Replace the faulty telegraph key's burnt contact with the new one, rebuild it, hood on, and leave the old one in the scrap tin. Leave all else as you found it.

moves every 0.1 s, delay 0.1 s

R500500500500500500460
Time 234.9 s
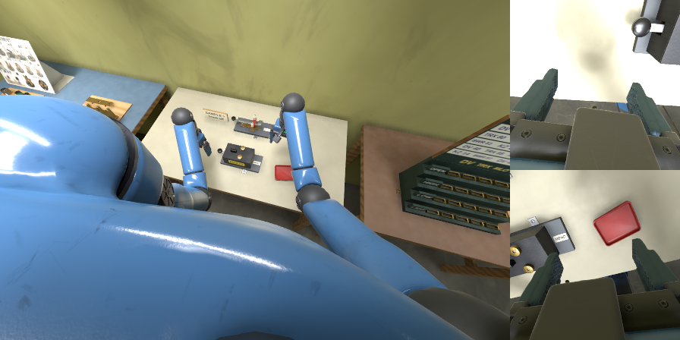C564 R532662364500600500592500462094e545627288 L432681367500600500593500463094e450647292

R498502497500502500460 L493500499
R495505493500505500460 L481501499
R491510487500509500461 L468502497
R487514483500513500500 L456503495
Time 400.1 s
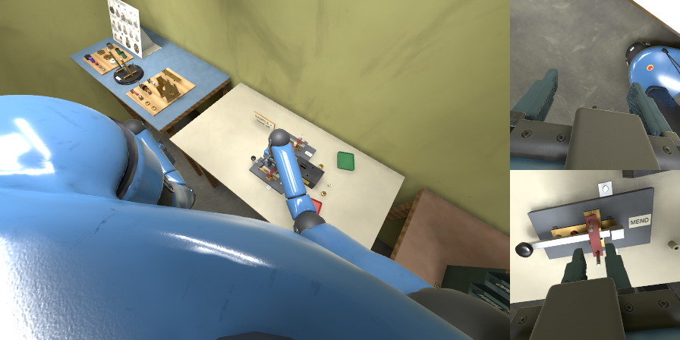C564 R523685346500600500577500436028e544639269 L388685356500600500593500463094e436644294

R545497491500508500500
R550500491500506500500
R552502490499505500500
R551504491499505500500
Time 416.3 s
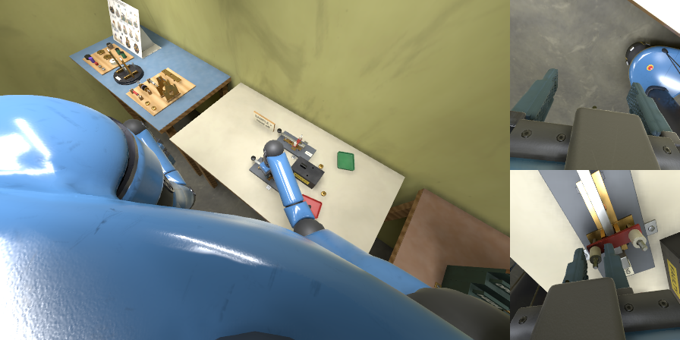C564 R518695341500600500582500558026e543642264 L388685356500600500593500463094e435644294

R503474500500499500503
R517480504500496500500
R532488508500493500500
R543495510500492500500
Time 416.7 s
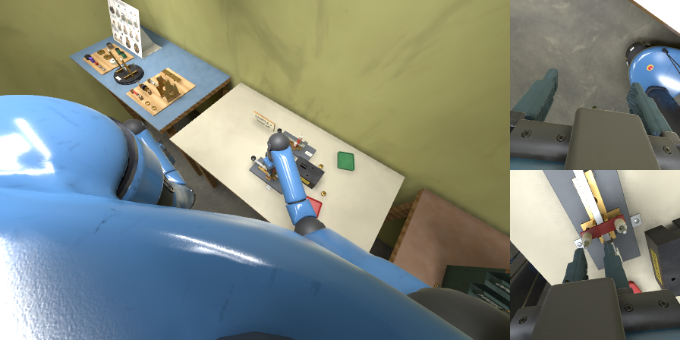C564 R524685342500600500579500561026e544641266 L388685356500600500593500463094e436644294

R548499511500493500500
R549500512500494500500
R549501512500494499500
R548504511500494499500
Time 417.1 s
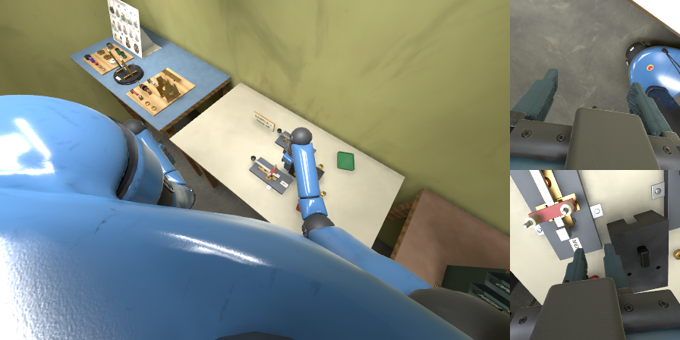C564 R545684347499600500572500569026e551641268 L387685356500600500593500463094e435644294

R544505511500494500500
R533506508500494500500
R521507505500494499500
R510504502
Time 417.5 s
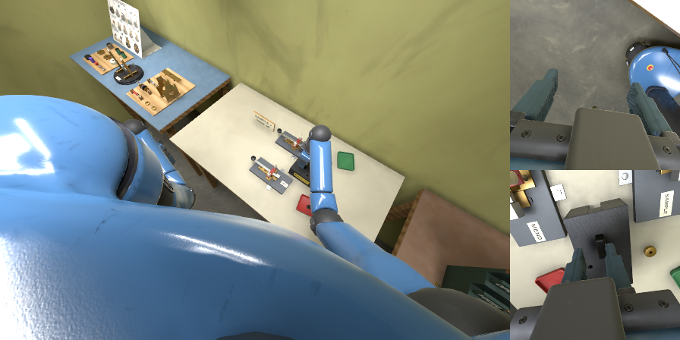C564 R562687351499600500565501576029e557639272 L388685356500600500593500463094e435644294

hold
hold
hold
hold
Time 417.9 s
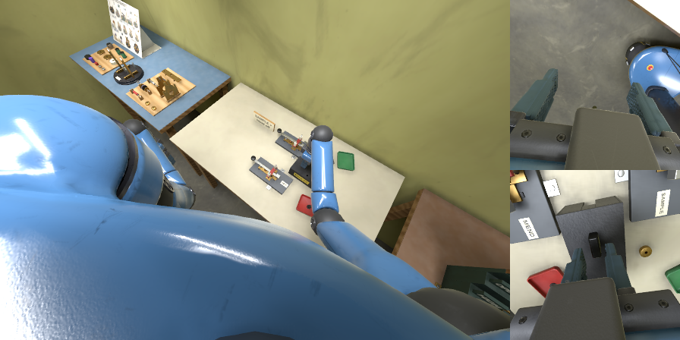C564 R563688351500600500564500577029e558639272 L388685356500600500593500463094e436644294

hold
R500511500
R500521500
R500518500
R500510500
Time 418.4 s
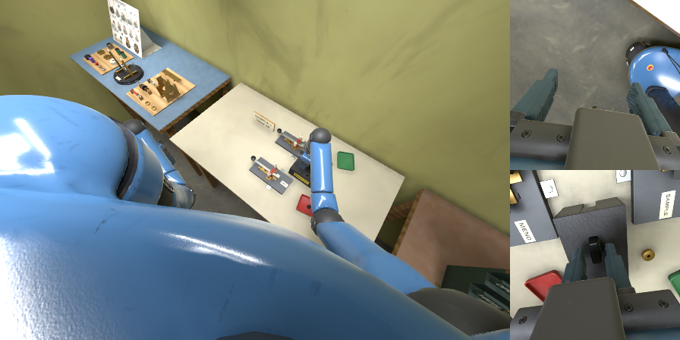C564 R563693351500600500564500577029e558639272 L388685356500600500593500463094e435644294

hold
hold
R500499500500500500472
hold
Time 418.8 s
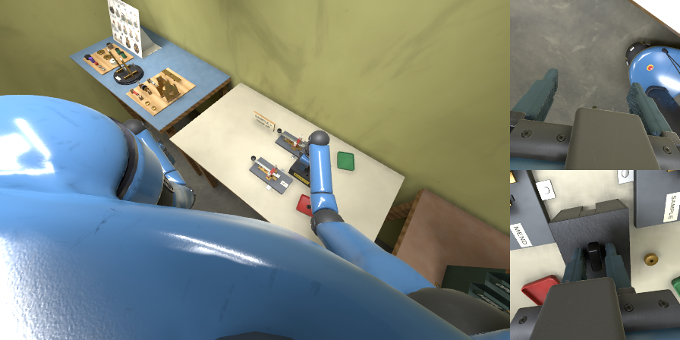C564 R563695351500600500564500577029e558639271 L388685356500600500593500463094e436644294

hold
hold
hold
hold
hold
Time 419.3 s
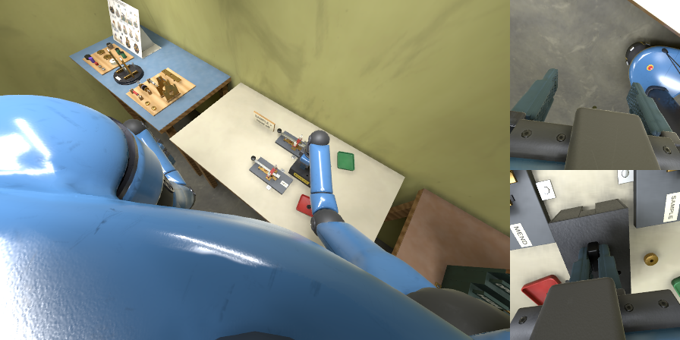C564 R563695351500600500564500577014e558639272 L388685356500600500593500463094e436644294

R500500500
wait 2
R500497500
R500491500
R498476500
R494462500
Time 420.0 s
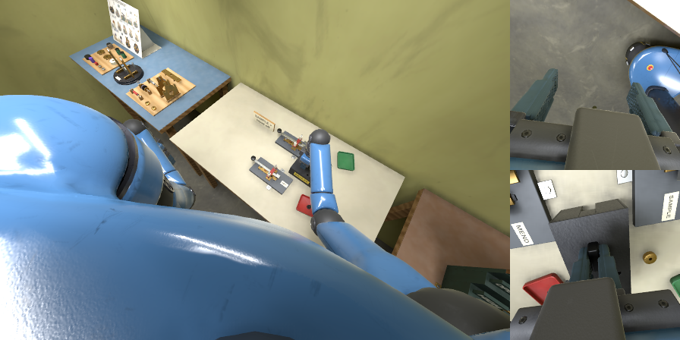C564 R563692351500600500564500577014e558639271 L388685356500600500593500463094e435644294

R486455500
R477455500
R466462501502500500500
R458470502504500501500
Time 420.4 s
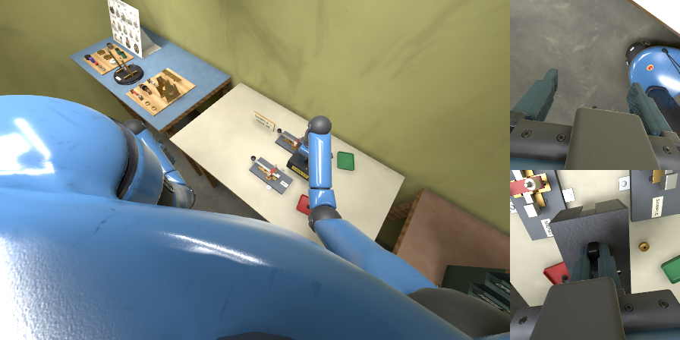C564 R555673352500600501564499577014e556638274 L388685356500600500593500463094e435644294

R453480502503500501500
R450488501502500501500
R449496500499500500500
R449502500497500500500
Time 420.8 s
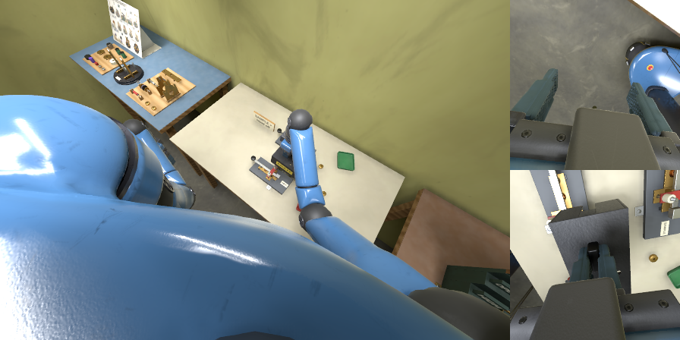C564 R534666352499600505564497577014e548636276 L388685356500600500593500463094e435644294

R453508501497500500500
R462515500497500500500
R478522500
R494526500
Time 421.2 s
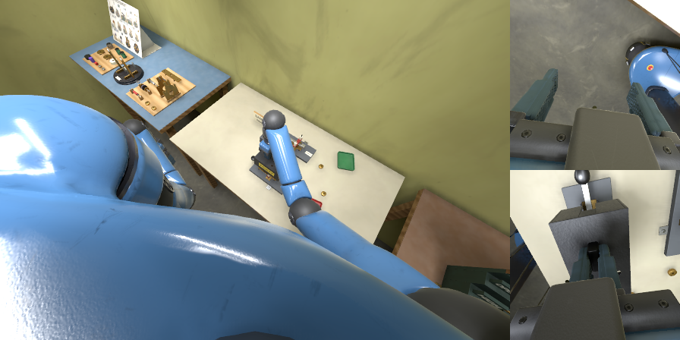C564 R515671352500600500564500577014e540633279 L388685356500600500593500463094e436644294

R501528499
R502528499
R501522499
R500514500
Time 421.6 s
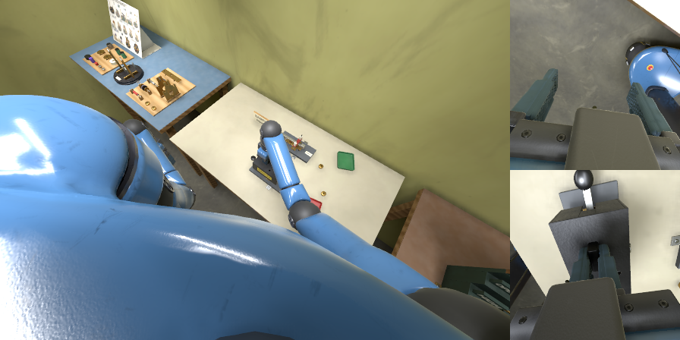C564 R515684352499600500564500577014e539634277 L387685356500600500593500463094e435644294

R500506500
hold
hold
hold
hold
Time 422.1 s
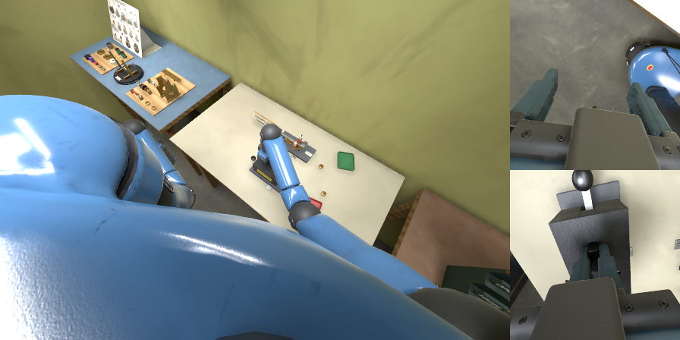C564 R515687352500600500564500577014e540635276 L388685356500600500593500463094e436644294

R500504500
R500508500
R500510500
R500509500
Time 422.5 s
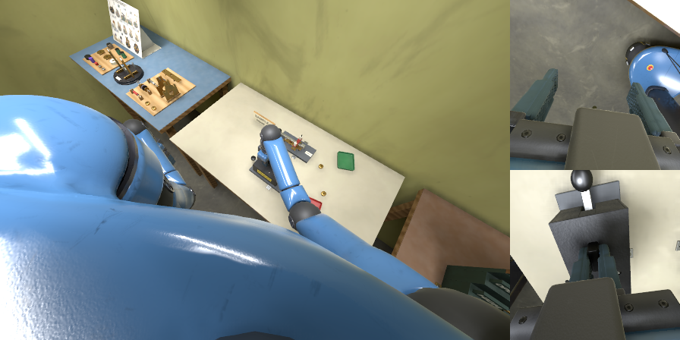C564 R515689353499600500564500577014e540635276 L388685356500600500593500463094e436644294

R500505500
hold
R500500499
hold
R500500499500500500511
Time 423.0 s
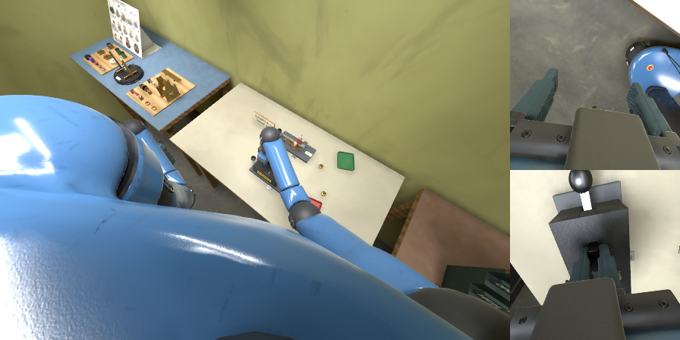C564 R515691353500600500564500577014e540635277 L388685356500600500593500463094e436644294

hold
hold
R500500500
hold
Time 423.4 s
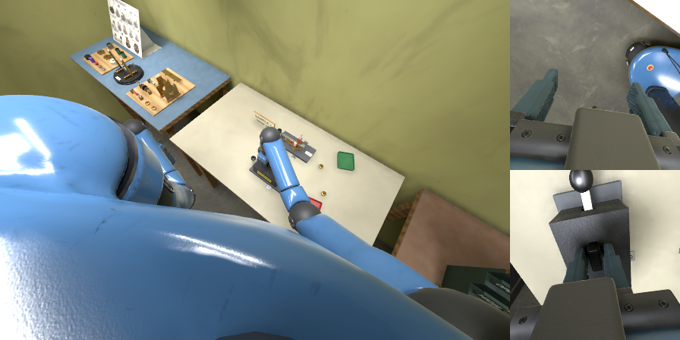C564 R515691353500600500564500577025e540635276 L388685356500600500593500463094e436644294

hold
R500487500
R503476500500500500514
R519482502500501500500
R536494503500503500500
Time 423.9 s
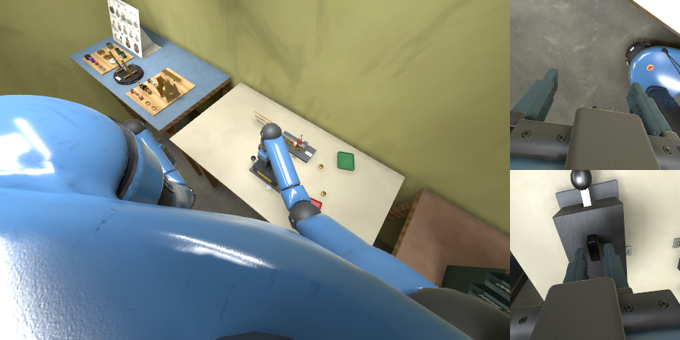C564 R516685353500600500564500577025e540635276 L388685356500600500593500463094e436644294

R545503503500503500500
R549507504500502500500
R550508504500502500500
R549509504
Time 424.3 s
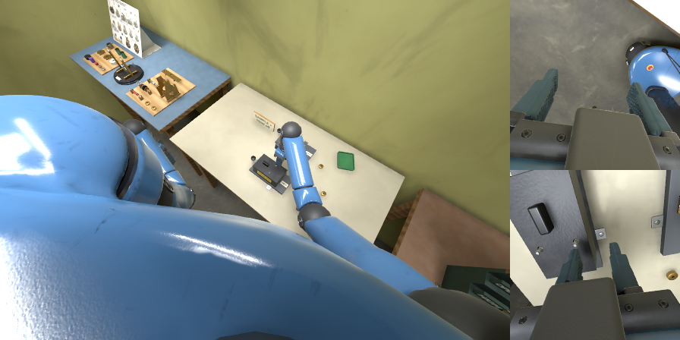C564 R537686355499600500567500574039e547636276 L387685356500600500593500463094e435644294

R549510504500501499500
R549510504500502499500
R548511505
R548512504500502500500
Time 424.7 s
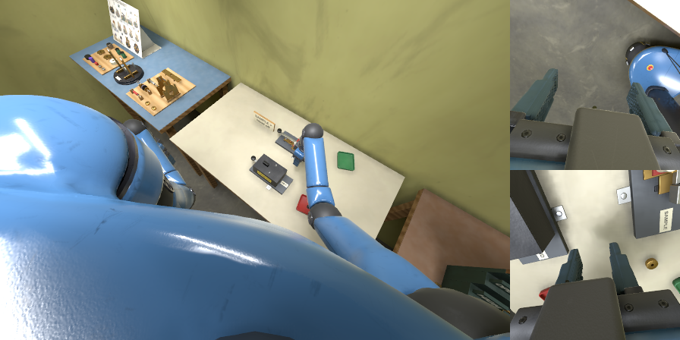C564 R559691356500600500569500572039e556636276 L388685356500600500593500463094e436644294

R549513504
R548514504500502499500
R545515504500502499500
R542516504500502499500
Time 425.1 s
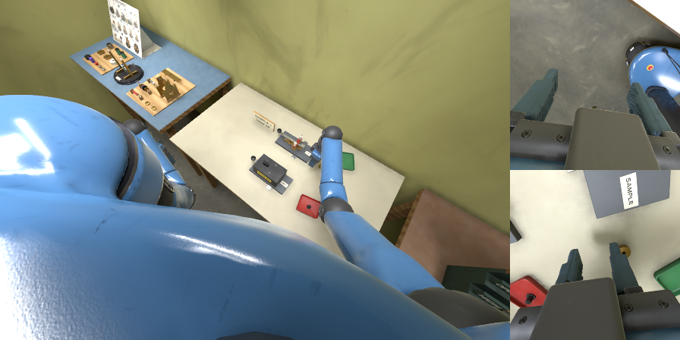C564 R580697358500600500571500570039e564634279 L388685356500600500593500463094e435644294

R531516503501502500500
R519515501501502500500
R509509500
hold
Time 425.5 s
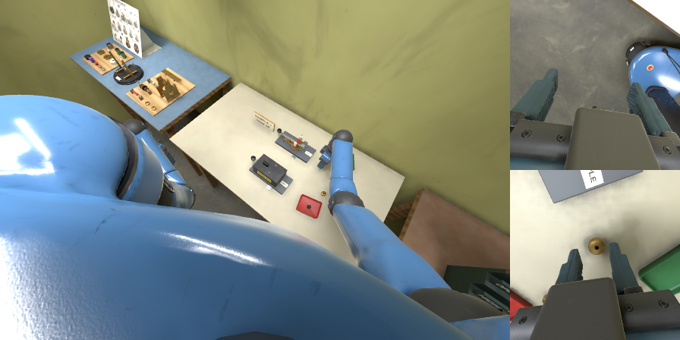C564 R592704359499600500573500568039e571630283 L387685356500600500593500463094e435644294

hold
hold
R499511500
R500521500
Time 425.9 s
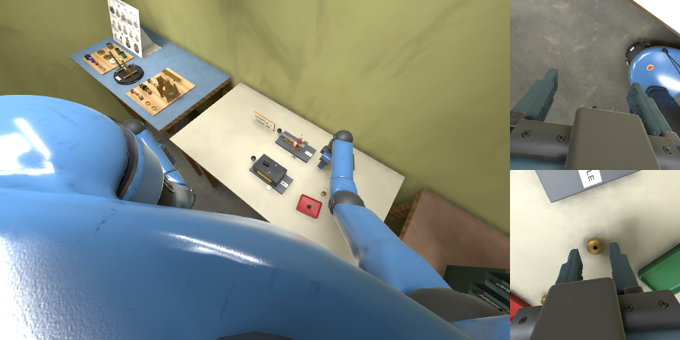C564 R593705359500600500573500568039e571629284 L388685356500600500593500463094e436644294

R500517500
R500509500
R500503500
hold
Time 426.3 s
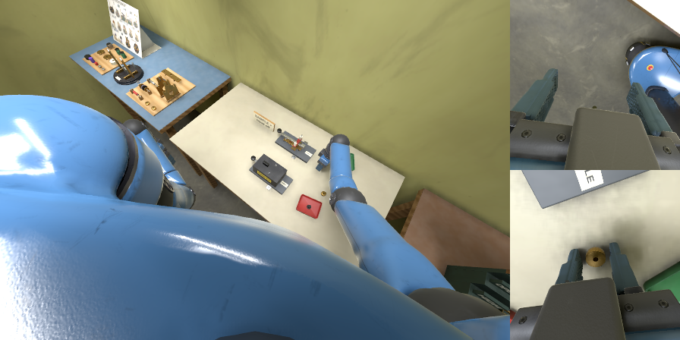C564 R592712359500600500573500568039e571627286 L388685356500600500593500463094e435644294

R500500500500500500462
hold
hold
hold
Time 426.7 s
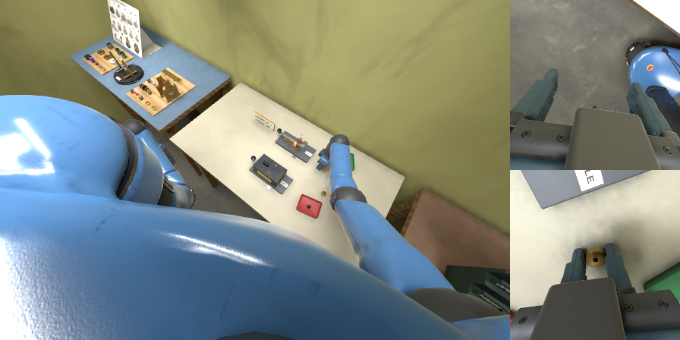C564 R592712359500600500573500568025e572627287 L388685356500600500593500463094e436644294

hold
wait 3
R500496499
R499493499500499500500
R495491499500494500500
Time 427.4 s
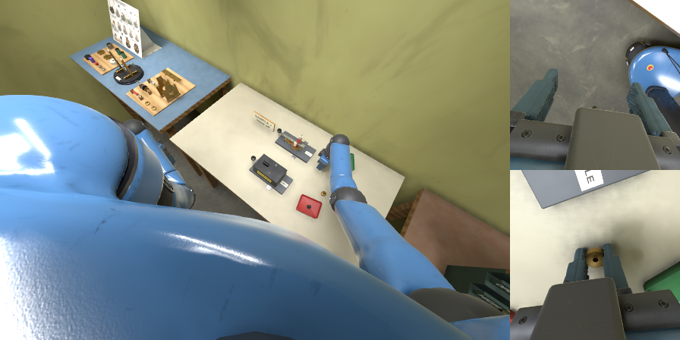C564 R592711359500600500573500568024e572627286 L388685356500600500593500463094e435644294

R488489499500488500500
R475485497500484500500
R463481495500483500500
R456479494499484500500
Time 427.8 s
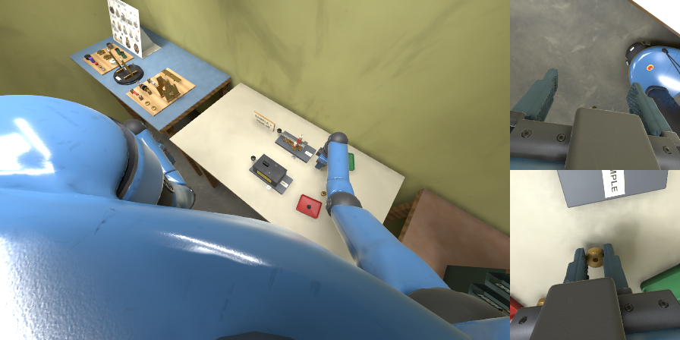C564 R586706359500600501561500579024e568631282 L387685356500600500593500463094e435644294

R453479494499485500500
R453481493500486500500
R453482494500487500500
R452482494500487501500
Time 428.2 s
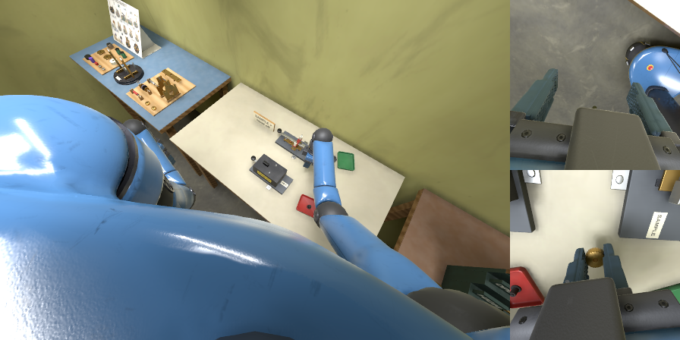C564 R566697356501600500541499591024e559636276 L388685356500600500593500463094e436644294

R451482494499486501500
R451484493499486500500
R452485494500485500500
R456489494500484501500
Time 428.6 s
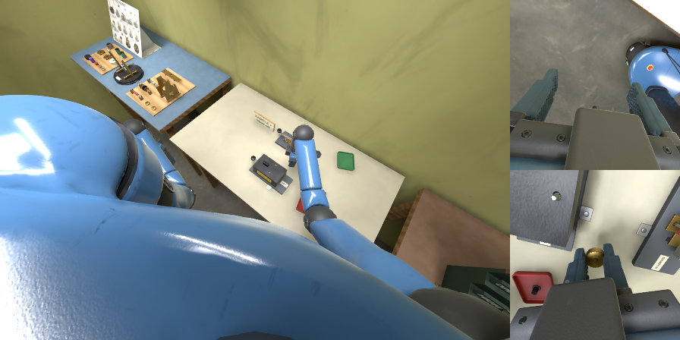C564 R544689353501600500520500598024e551638274 L388685356500600500593500463094e435644294

R463493496500483501500
R476498497500485500500
R488502498500488500500
R496504499
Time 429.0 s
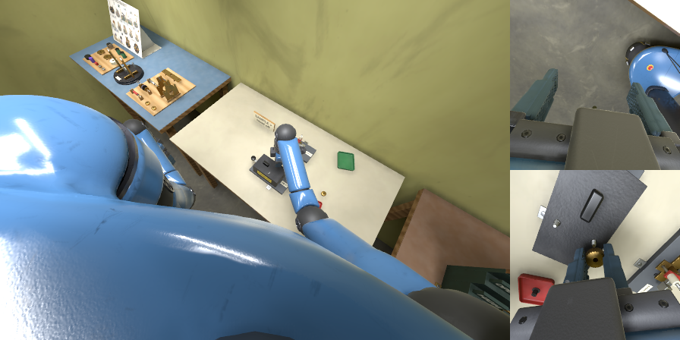C564 R528686351500600500496500600024e545637274 L388685356500600500593500463094e436644294

R500503500500498501500
hold
R500500500
R500500500
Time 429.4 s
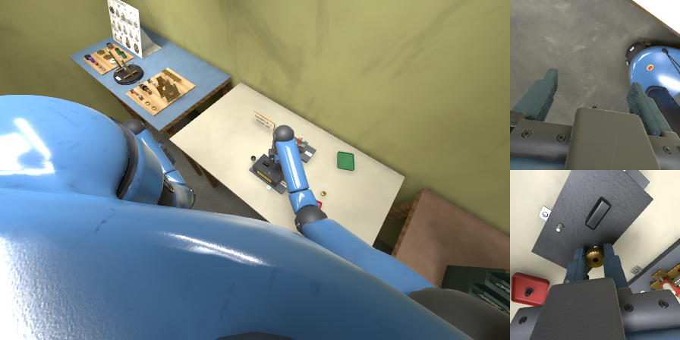C564 R527687351499600500489500599024e545637274 L388685356500600500593500463094e435644294

hold
R500501500
R500506500
R501510500
R501508500
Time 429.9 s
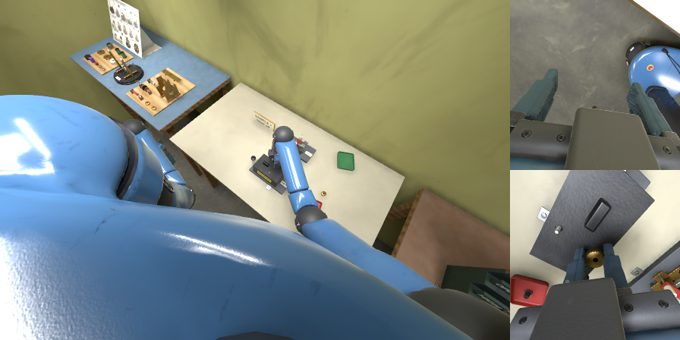C564 R527689351500600500490500599024e545637274 L388685356500600500593500463094e436644294

R500503500
hold
hold
R500501500500522499500
R500501500500544499500
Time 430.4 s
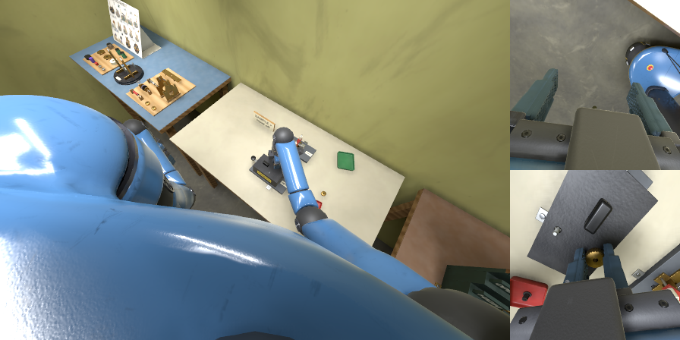C564 R527691351499600500490500599024e545637274 L388685356500600500593500463094e436644294

R500501500500551500500
R500501500500552500500
R500501500500553500500
R500501500500553500500
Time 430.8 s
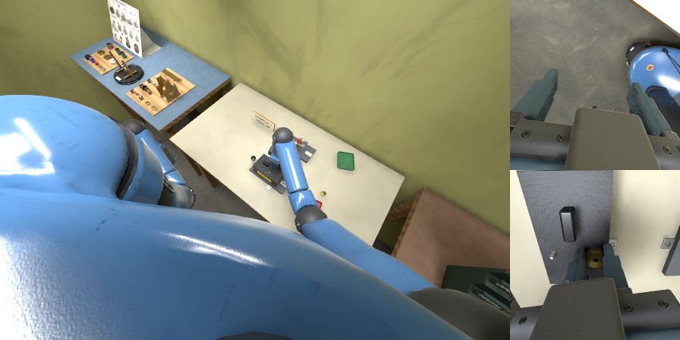C564 R527691352500600500558500581024e545637274 L388685356500600500593500463094e436644294

R500501500500552500500
R500501500500552500500
R500501499500552500500
R500501499500552500500
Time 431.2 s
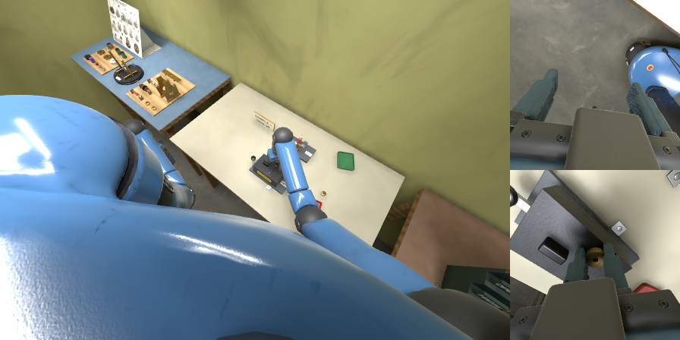C564 R527691352500600500599500515024e545637274 L388685356500600500593500463094e435644294

R500501499500552500500
R499501499500552500500
R499501500500552500500
R499501500500552500500
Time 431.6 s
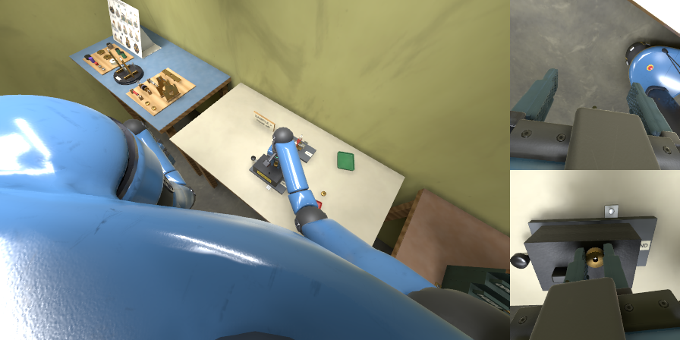C564 R527691351500600500580500440024e545637274 L388685356500600500593500463094e435644294

R499501500500552500500
R499501500500552500500
R499501500500552500500
R499501500500552500500
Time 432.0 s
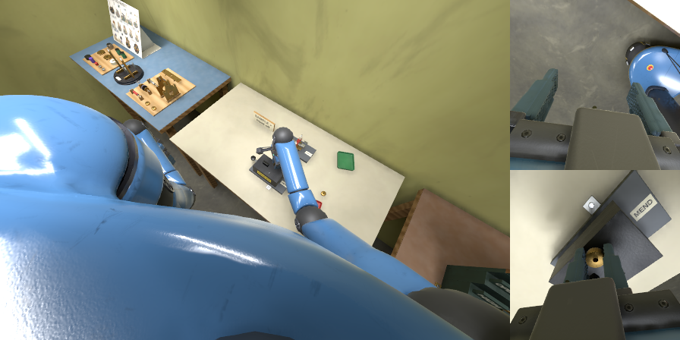C564 R527691352500600500513500401024e545637274 L388685356500600500593500463094e435644294

R499501500500552500500
R499501500500552500500
R499501500500552500500
R499501500500549500510
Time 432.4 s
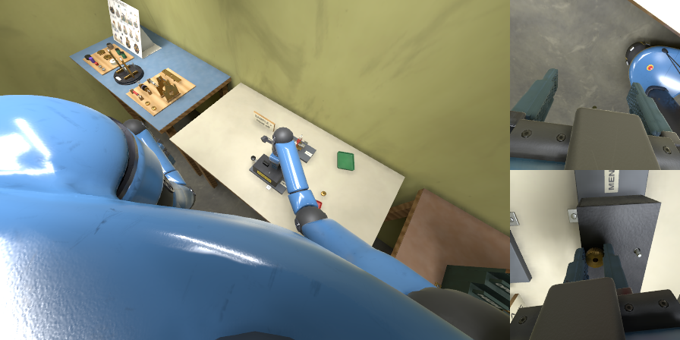C564 R527691351500600500439500421024e545637274 L388685356500600500593500463094e435644295

R499501500500530500509
R499501500500510500500
hold
hold
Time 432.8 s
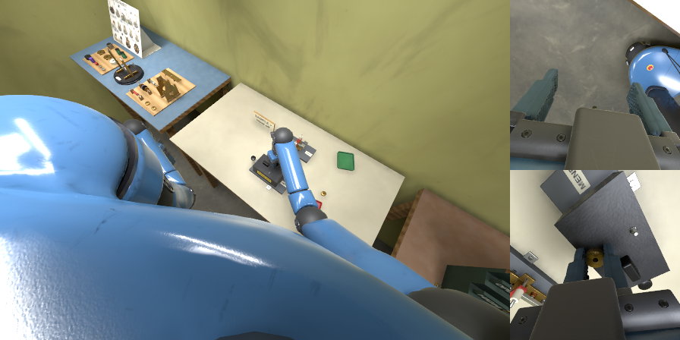C564 R527691351500600500410500457024e545637274 L388685356500600500593500463094e435644294

hold
hold
hold
hold
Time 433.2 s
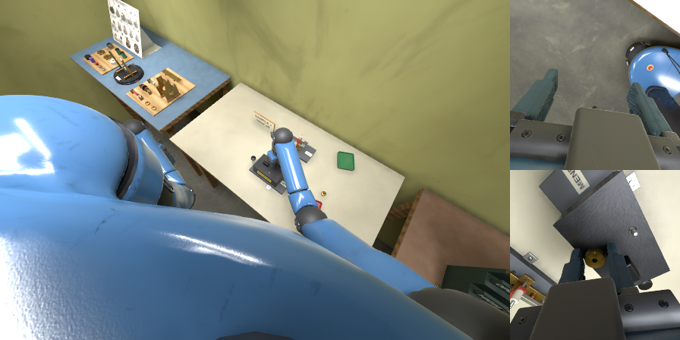C564 R527691351500600500410500457033e545637273 L388685356500600500593500463094e436644294

hold
hold
hold
R500500500500477500500
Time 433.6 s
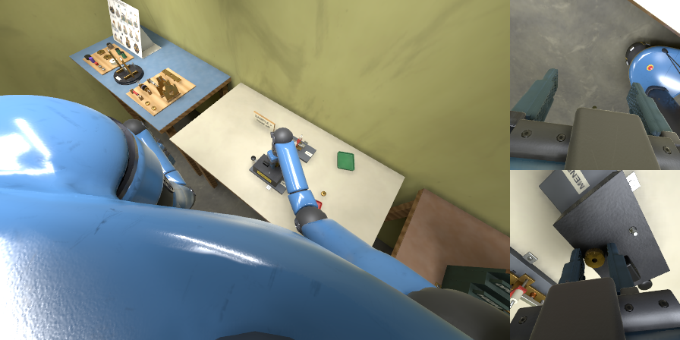C564 R527691351500600500410500457033e545637273 L388685356500600500593500463094e435644294

R500500500500454500500
R500499500500447500500
R500499500500446500500
R500500500500446500500
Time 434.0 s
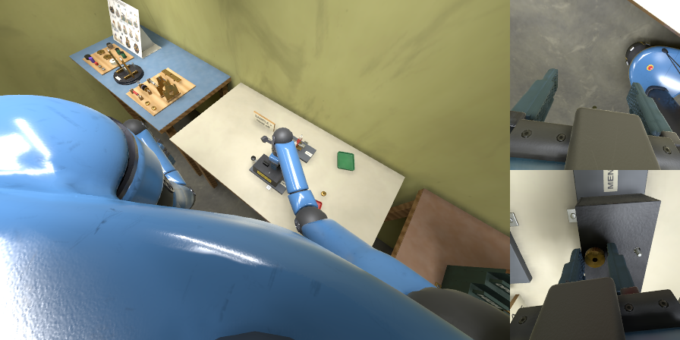C564 R527691351500600500455500411033e545637273 L388685356500600500593500463094e436644294

R500500500500446500500
R500499500500446500500
R500499500500446500500
R501500499500446500500
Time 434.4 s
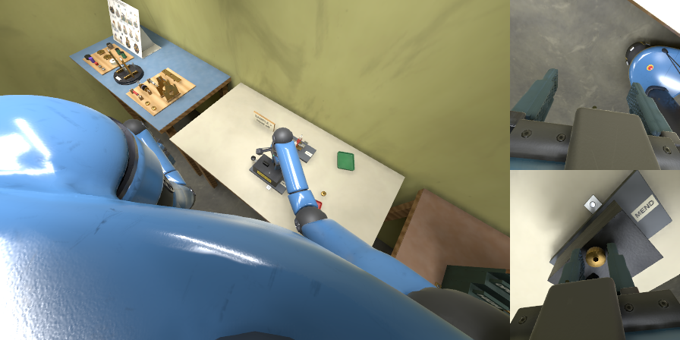C564 R527691351500600500536500407033e545637273 L388685356500600500593500463094e436644294

R501500499500446500500
R500500500500446500500
R500499500500446500500
R500499500500446500500
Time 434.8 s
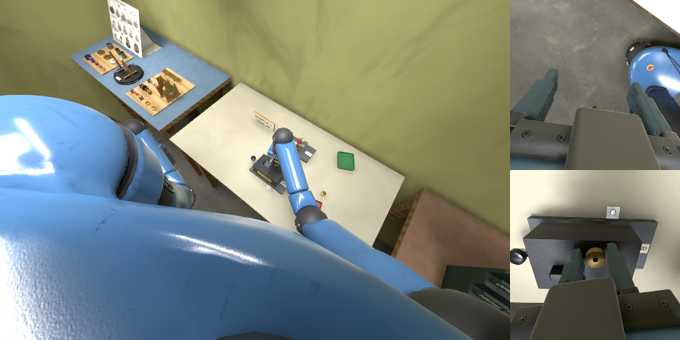C564 R527691351500600500593500464033e545638273 L388685356500600500593500463094e435644294

R500500500500446499500
R500500500500446499500
R500499500500446500500
R500499500500446500500
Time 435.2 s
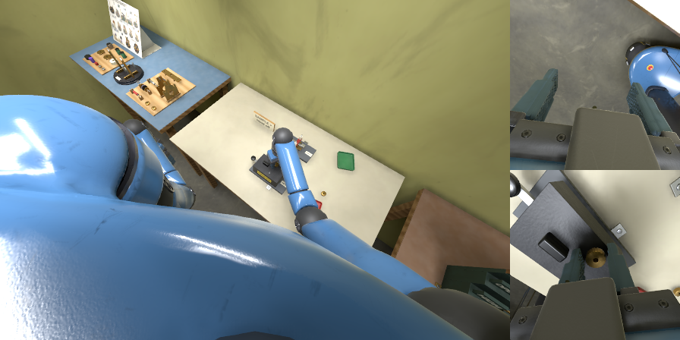C564 R527691351500600500589500545033e545637273 L388685356500600500593500463094e436644294

R500500500500446500500
R500500500500446500500
R500500500500446500500
R500500499500445500500
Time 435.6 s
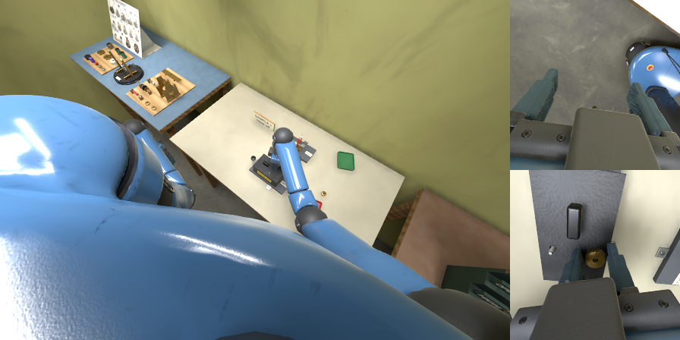C564 R527691351500600500527500596033e545637273 L388685356500600500593500463094e435644294

R500499499500445500500
R500499500500446499500
R500500500500446500500
R500500500500446500500
